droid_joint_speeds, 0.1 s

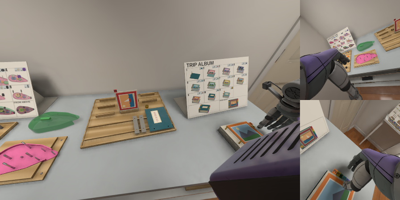R joints -47 53 78 107 60 -90 86, 181 -635 65, 7 24 -97, -26 -93 -25, 40, tips 15 19 124, 21 75 125, 4 74 125, -13 75 121. L joints 98 119 -22 125 116 -85 21, 290 380 362, 0 0 -100, -100 0 0, 96, tips 15 12 123, 21 -106 124, 4 -106 125, -13 -107 122. Torso joints 378. Base. Head -29 39. Camera 177 -42 449, 68 -38 -63, -49 -87 0

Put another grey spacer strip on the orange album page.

[-0.04, -0.05, 0.26, 0.18, 0.00, -0.03, -0.39, 0.66, 0.000, 0.020, 0.000, 0.000, -0.020, 0.000, 0.000, -0.020, 0.000, 0.000, -0.020, 0.000, 0.00, 0.00, 0.02, 0.00, 0.01, -0.01, 0.00, 0.00, 0.000, 0.000, 0.000, 0.000, 0.000, 0.000, 0.000, 0.000, 0.000, 0.000, 0.000, 0.000, -0.003, 0.000, 0.000, 0.00, 0.00, 0.00]
